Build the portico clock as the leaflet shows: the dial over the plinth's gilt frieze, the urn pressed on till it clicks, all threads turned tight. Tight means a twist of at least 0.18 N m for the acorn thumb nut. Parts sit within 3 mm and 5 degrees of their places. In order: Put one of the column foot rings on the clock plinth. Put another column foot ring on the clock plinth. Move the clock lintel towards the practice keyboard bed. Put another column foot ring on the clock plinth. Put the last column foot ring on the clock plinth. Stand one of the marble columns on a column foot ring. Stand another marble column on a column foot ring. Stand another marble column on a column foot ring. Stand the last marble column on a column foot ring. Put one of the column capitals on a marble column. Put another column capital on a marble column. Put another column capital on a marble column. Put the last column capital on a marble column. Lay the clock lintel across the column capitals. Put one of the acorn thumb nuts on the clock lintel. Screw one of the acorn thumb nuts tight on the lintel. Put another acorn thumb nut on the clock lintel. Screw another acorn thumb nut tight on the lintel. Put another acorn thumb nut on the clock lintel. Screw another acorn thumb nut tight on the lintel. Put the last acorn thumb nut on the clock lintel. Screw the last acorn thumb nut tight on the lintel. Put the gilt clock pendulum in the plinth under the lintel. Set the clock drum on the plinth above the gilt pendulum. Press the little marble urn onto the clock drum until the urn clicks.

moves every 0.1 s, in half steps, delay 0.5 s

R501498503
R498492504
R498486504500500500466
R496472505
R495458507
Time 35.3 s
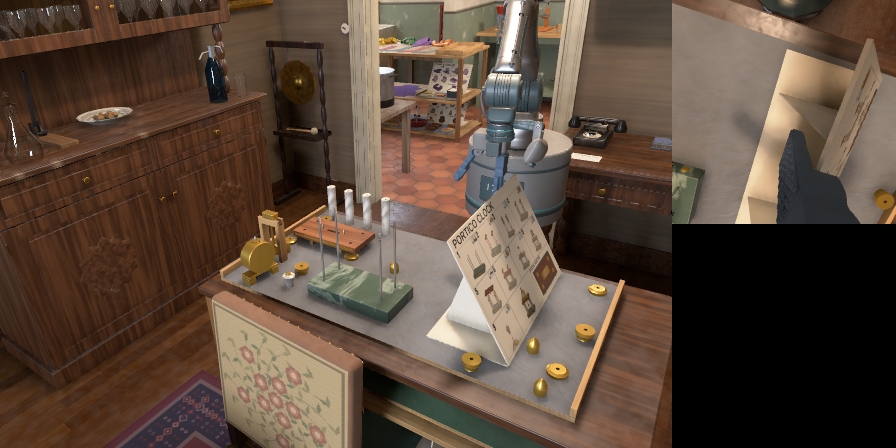C527 R595637551500600500582500443090e626517622

R492446508
R494444508
R496452505
R499466502
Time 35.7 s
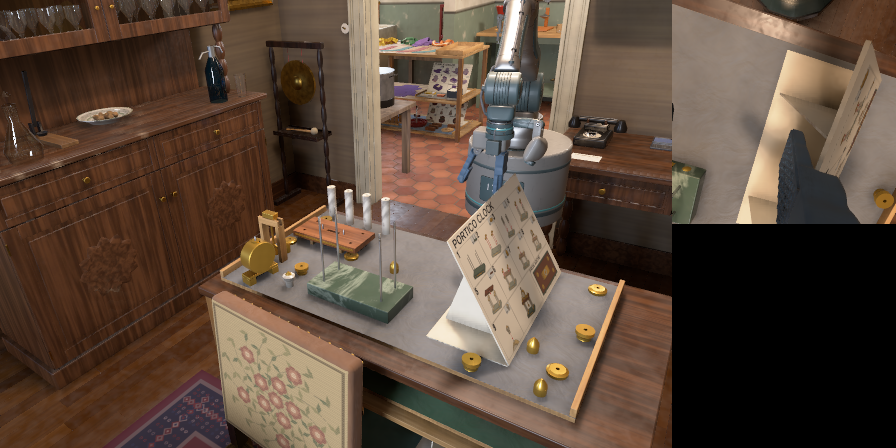C527 R595634551500600500582500443056e627517623

R501480503
R501490503
hold
hold
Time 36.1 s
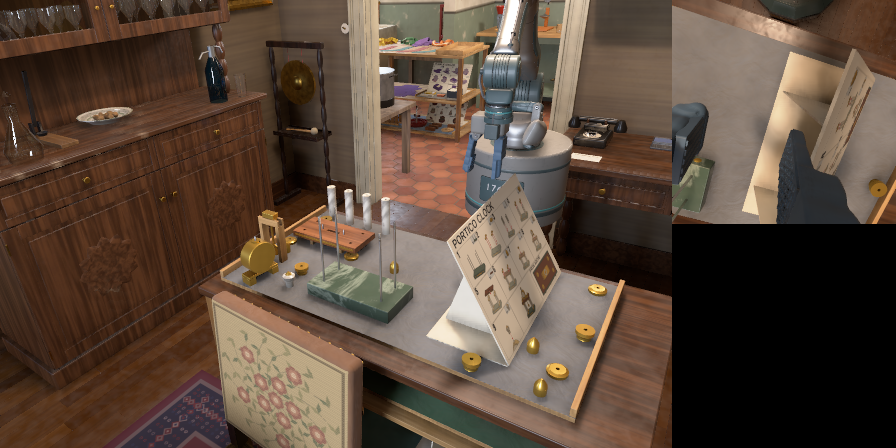C527 R593624552500600500582500443056e628514628

hold
hold
hold
R500496504
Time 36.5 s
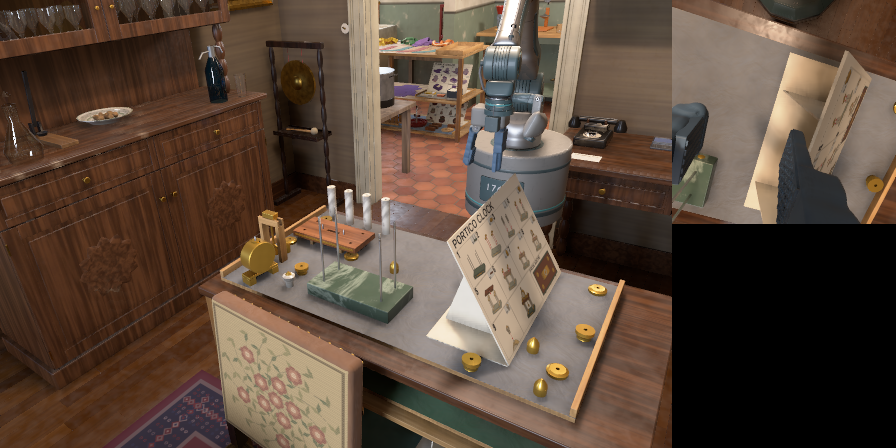C527 R593622552500600501582500443056e629513628

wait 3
R501498503 B501501500
B506507500
B514516500
B524528499
R504500495 B532537499
B538544499
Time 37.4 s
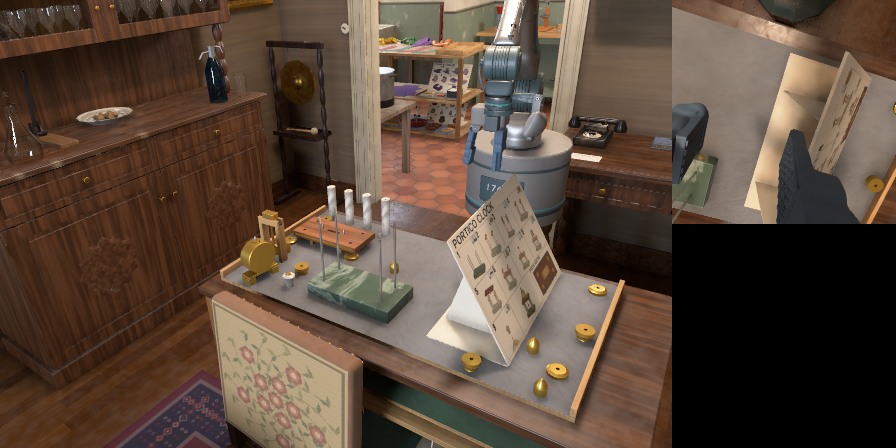C527 R593621552500600501582500443056e629513628

B541548499
B542548499
B539545499
B534540500
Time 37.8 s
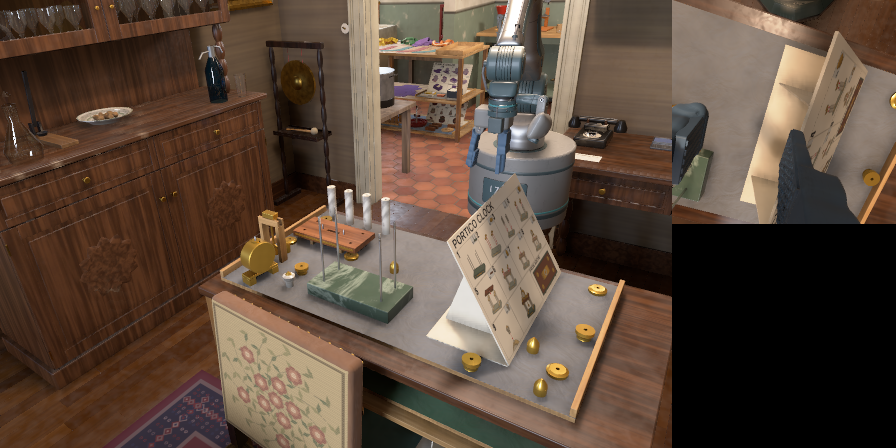C527 R595621542500600500582500443056e632513615

B527532500
B519521500
B509510500
hold
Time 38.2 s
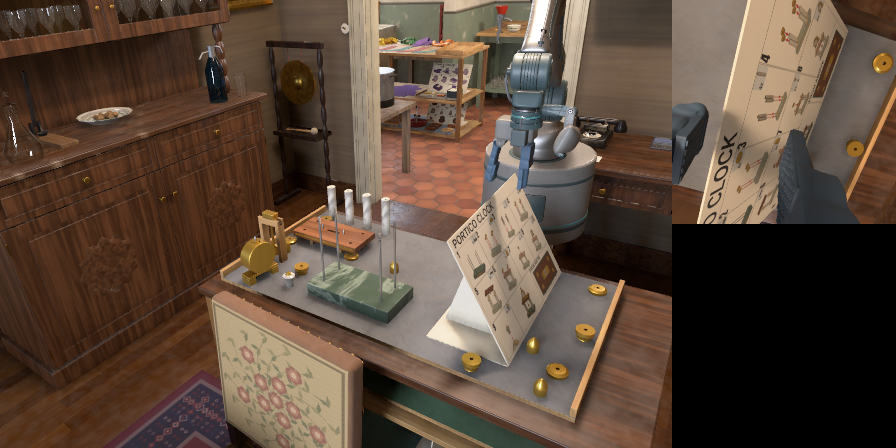C527 R602622517500600501582500442056e638513591

hold
hold
hold
hold
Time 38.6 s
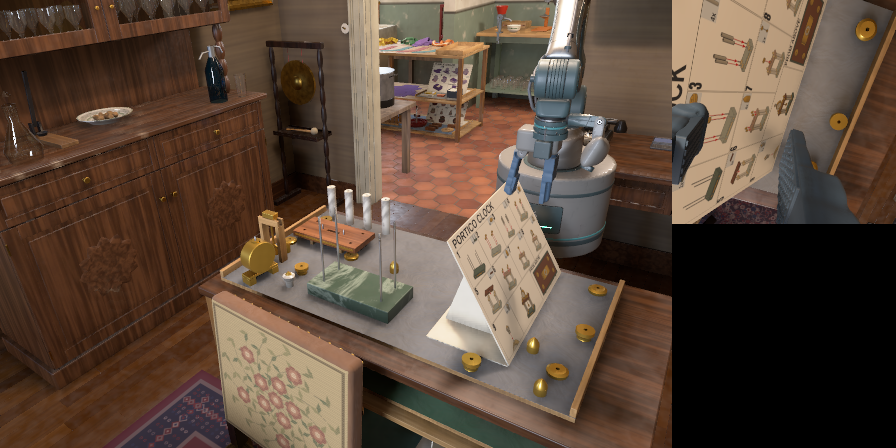C527 R606622502500600501582501442056e641513579

hold
hold
R500502496499506502500
R500510485500512504500
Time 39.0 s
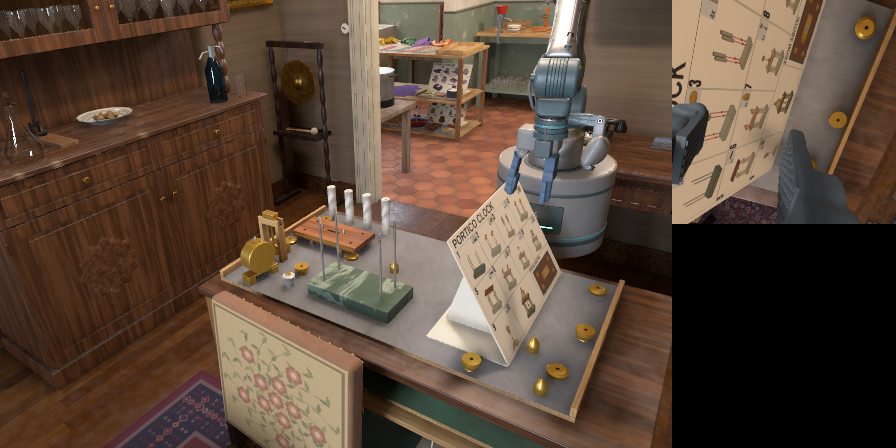C527 R606621503500600500582500442056e641513579

R499526465501524507500
R498538447502534512500
R497558429502546516500
R497570419501556518500
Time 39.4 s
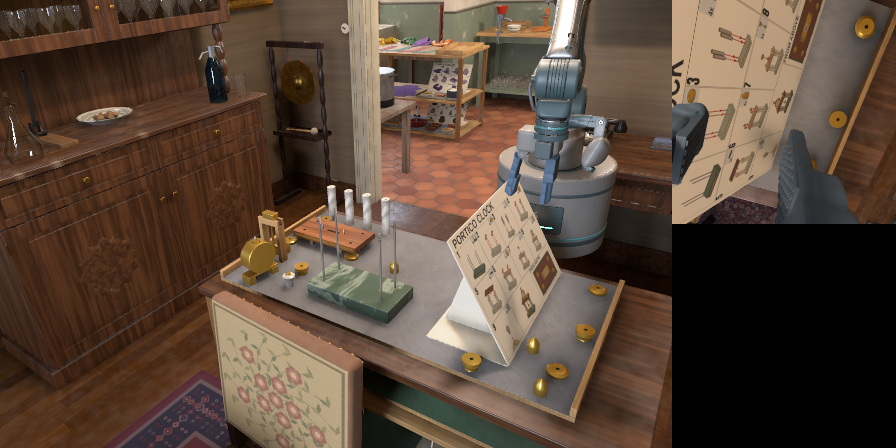C527 R606621502500600500582500442056e641513578

R499580413498560521500
R497584412496562524500
R499586413493562527500
R499590413492560529500
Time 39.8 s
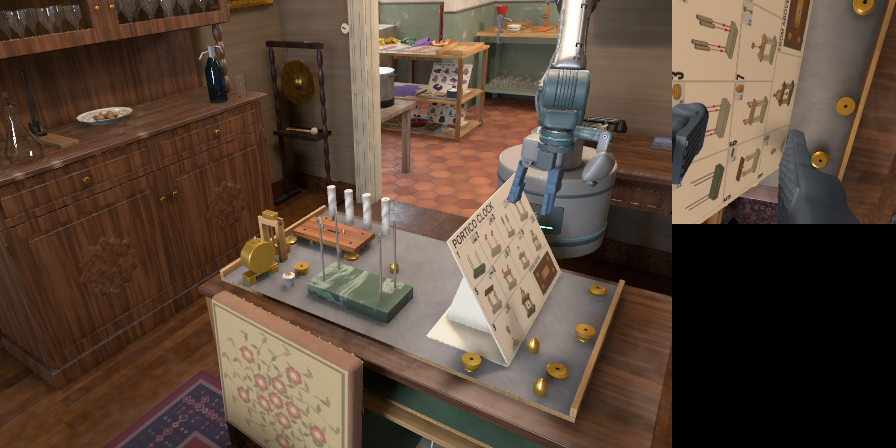C527 R605628494494600503569506428056e640520567

R500590416490558530500
R501590420486558533500
R500588426483554536500
R501584435483550536500
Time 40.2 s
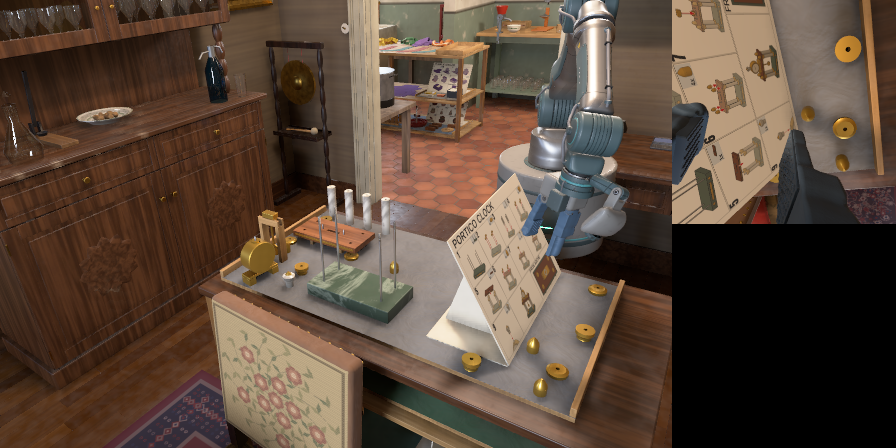C527 R604645475481598508530514406056e641537547

R502572449485540531500
R501558461487530525500
R499538476490520518500
R498522488493512512500
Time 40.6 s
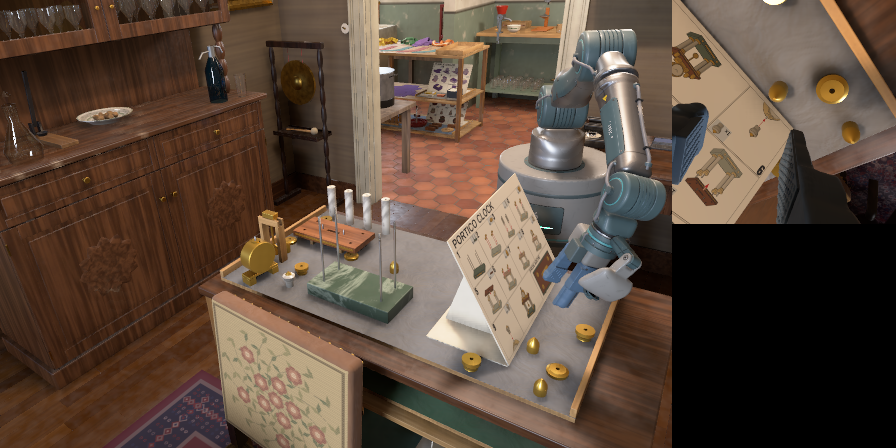C527 R605664458465593513486509401056e645563530

R499508497
hold
hold
hold
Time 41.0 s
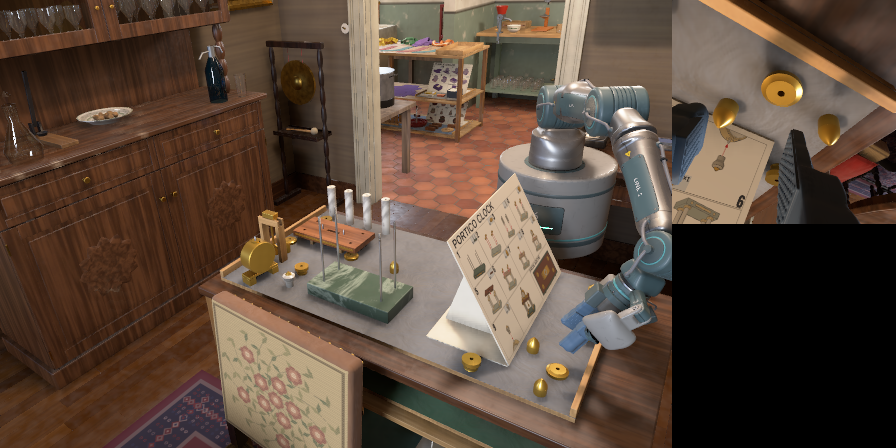C527 R605678447451585517460495409056e649586523

R498502504
R494508504
R489516506
R485522509
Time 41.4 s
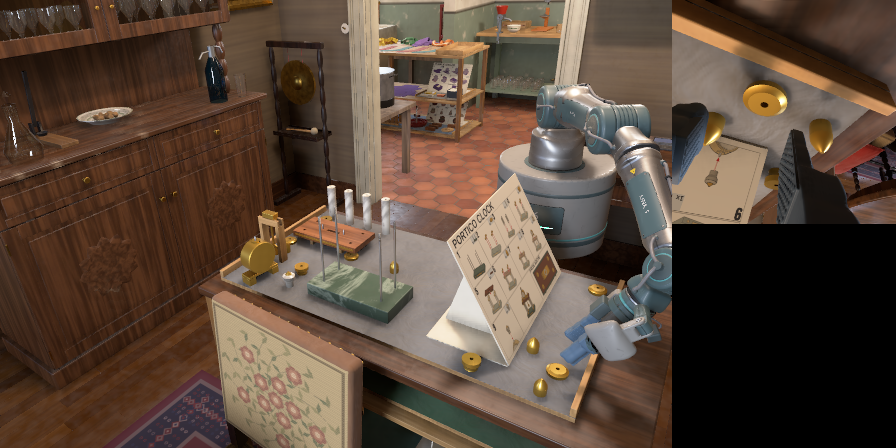C527 R605681446448584517457491410056e650589522

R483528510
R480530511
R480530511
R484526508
